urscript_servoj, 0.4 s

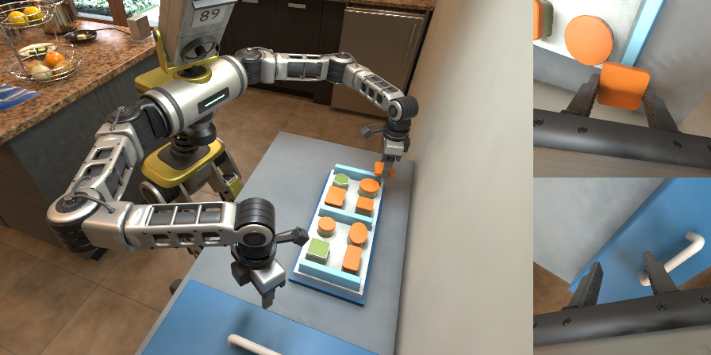R joints 97 53 -91 89 -86 94 -36, 487 -294 165, 0 0 -100, 95 -31 0, 55. L joints 85 45 -84 77 85 -91 55, 530 287 106, 1 0 -100, -40 91 0, 57. Torso joints 355. Base. Camera 698 -541 767, -44 59 -68, 80 60 0
servoj([1.6898, 0.9217, -1.5955, 1.5531, -1.5020, 1.6461, -0.6213]) # right
rq_move(128) # right
servoj([1.4749, 0.7896, -1.4655, 1.3419, 1.4915, -1.5875, 0.9637]) # left
rq_move(123) # left
set_torso([0.355])
set_base([0.000, 0.000, 0.0000])

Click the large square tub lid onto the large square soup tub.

servoj([1.4877, 0.5872, -1.4800, 1.4014, 1.4971, -1.5990, 1.1769]) # left
rq_move(145) # left
set_base([0.000, 0.000, -0.0002])
